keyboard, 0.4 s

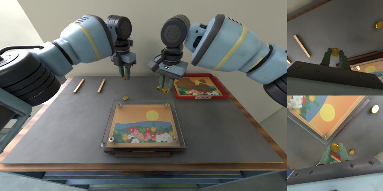R 92 278 333, 1 100 1, -82 1 57, 25. L -92 289 438, -2 100 0, 84 1 -54, 25. Base. Head 0 44. Camera 396, 0 69 72, 100 0 0

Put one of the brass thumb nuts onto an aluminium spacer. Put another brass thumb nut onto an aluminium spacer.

R> d3 r6 s58 q36 x10 L> a3 r16 s43 i1 q38 x10
